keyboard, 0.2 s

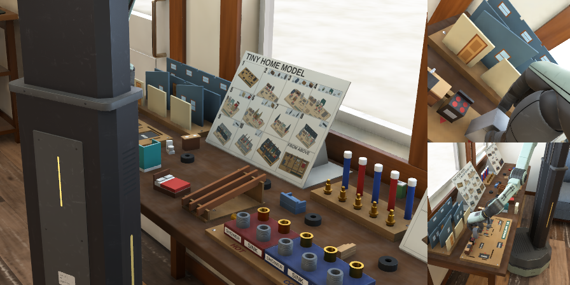R -285 655 2103, 15 98 -13, 83 -5 56, 12, tips 19 35 148, 20 80 150, 8 54 76, -14 52 67. Base. Camera 721, 1 36 93, 100 -2 0

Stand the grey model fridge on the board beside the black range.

> f1 s2 x12 index 0 -1 0
